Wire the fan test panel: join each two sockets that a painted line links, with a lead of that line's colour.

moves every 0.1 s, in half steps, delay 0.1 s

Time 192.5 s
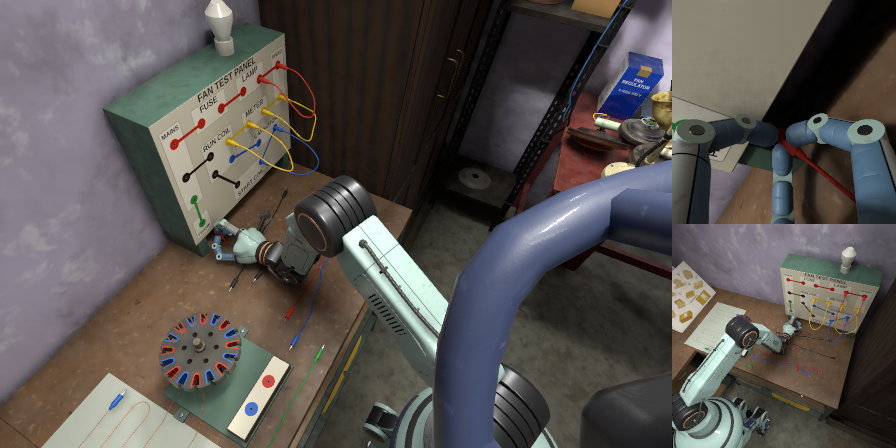C550 R430701409412511546510599495009t500486631i511505631m489505631e506615351

R506482499508500513500
R504480499506500513500
R504482499506500511500t500501499
R502488498503500508500i489496492m512497492
R504494497
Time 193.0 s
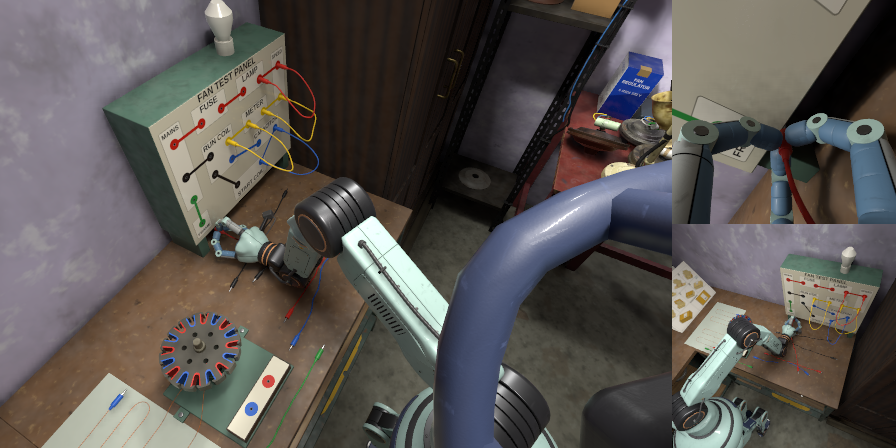C550 R431697408411500546501600500007t500489629i511504631m489504631e505617352

R522492488498502498500
R543484477493502495500
R548448474495502495500m511496492
R541414477499502494500i490497493
R522390488507498493500
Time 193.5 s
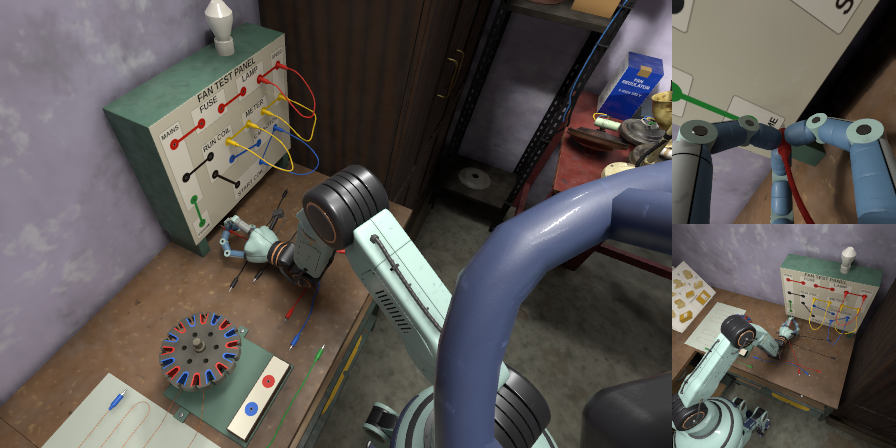C550 R441686403412505548504600498007t500489629i511503631m489504631e511602347

R508376497511492492500
R502374500514490490500
R500370500518490487500
R502370500522490486500
R502370502524492486500
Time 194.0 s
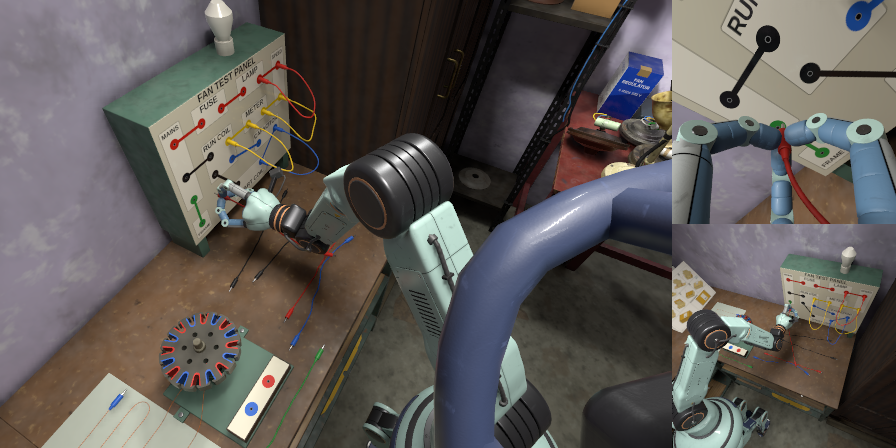C550 R442652402410507542514598514007t500489629i511503631m489504631e526578332

R506376509526494486500
R514382524526498488500
R529410556524506486500
R542444584522512484500
R540468595516512487500
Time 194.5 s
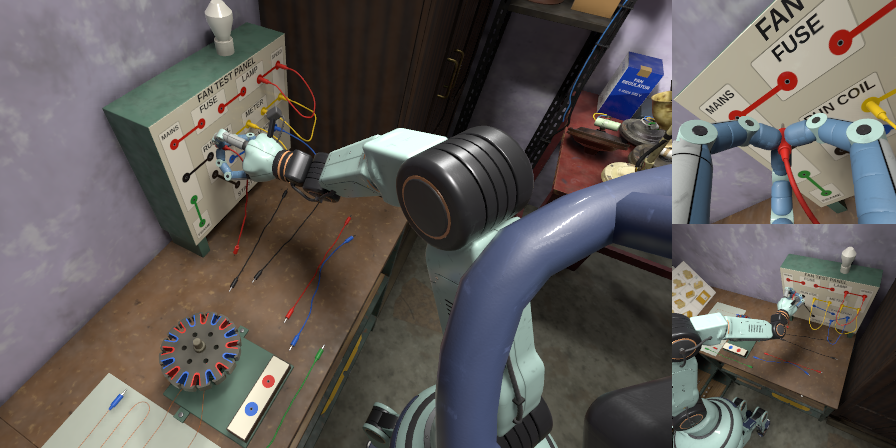C550 R448625414412510546528589535007t500489629i511503631m489503631e536569323

R529484589513510492500
R508494572510506498500
R490498552506504501500
R488500526502502502500
hold
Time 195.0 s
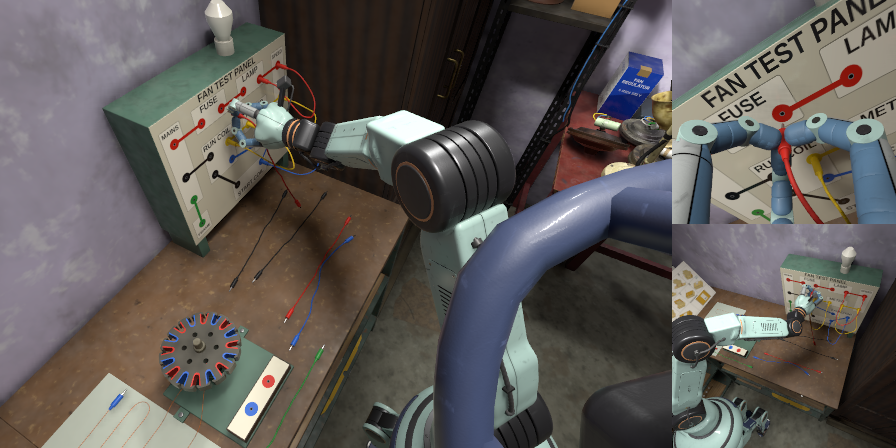C550 R450623431414509551532586540007t500489629i511503631m489503631e535573331

hold
hold
hold
hold
R500500500
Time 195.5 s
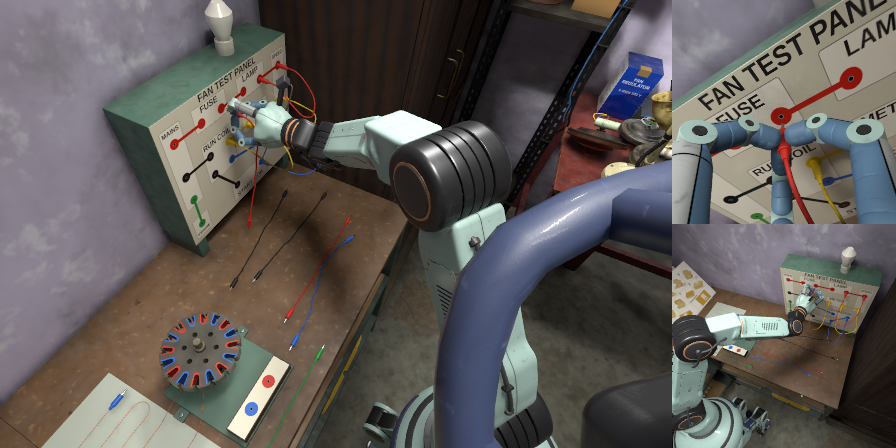C550 R450623431414508551532586540007t500489629i511503631m489503631e535573331

Rm510496493
hold
hold
hold
R498500502500496500500
